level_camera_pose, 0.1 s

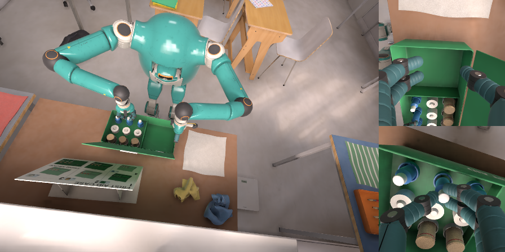R -182 924 472, 0 100 0, 97 0 22, 5, tips 0 -12 145, 12 9 147, -12 11 147. L 90 829 355, 1 100 0, -12 0 -99, 50, tips 0 34 145, 12 -33 146, -12 -33 147. Base. Camera 1028, 17 89 43, 98 -18 0
R455731368500600500597500522005t500500500i500500500m500500500 L522707339501600500488500401050t500500500i500500500m500500500 B500500500

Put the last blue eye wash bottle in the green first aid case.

R455732368500600500597500522000t500507497i500494498m500494498
